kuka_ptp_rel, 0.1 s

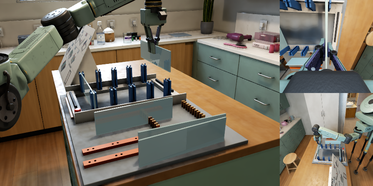R joints -39 110 76 58 79 112 84, 826 78 201, 0 -1 -100, 95 -31 0, 4. Torso joints 618. Base. Camera 149 -623 405, 60 71 -37, 75 -66 -3

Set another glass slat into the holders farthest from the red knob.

PTP_REL {A1 -0.29, A2 -0.47, A3 0.15, A4 0.66, A5 0.13, A6 -0.46, A7 -0.23}
GRIP(0.0)
